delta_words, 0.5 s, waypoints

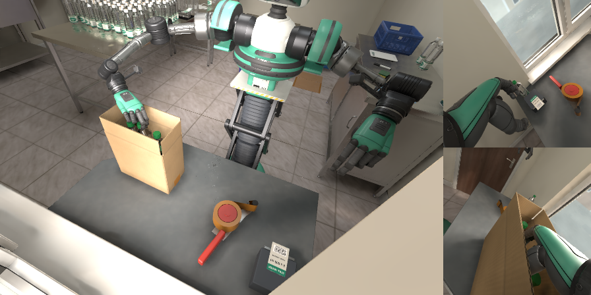R -270 553 642, 12 99 -9, 70 -15 -70, 21, tips 14 28 124, 23 62 125, 5 65 125, -10 43 56, -22 41 51. L 342 388 351, -15 99 -6, 60 14 79, 54, tips 15 -12 124, 24 -82 125, 6 -81 125, -10 -40 66, -22 -39 59. Base. Camera 792, 6 72 70, 100 -8 0

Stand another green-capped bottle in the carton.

R down 14 tipaway 0 close 15t503531487i498486495m500483492r500499501l501500501 L right 1 away 1 open 1t500500500i500500500m500500500r500500500l500500499 B500500500
